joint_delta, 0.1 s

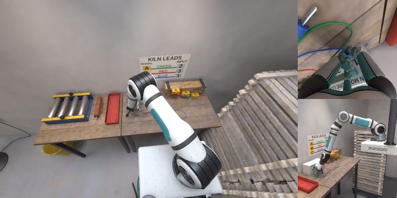R joints -31 66 95 56 -20 -28, 641 263 37, 57 1 -82, 82 0 57, 33, tips 0 28 100, 9 -6 148, 13 18 147, -13 18 147, -9 -5 147. Torso joints 857. Base. Camera 15 182 974, 59 -6 -80, -10 -100 0

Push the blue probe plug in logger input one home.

R505505484511504484499t500499499i490512493m499500500r499501500l505508499 B500500500
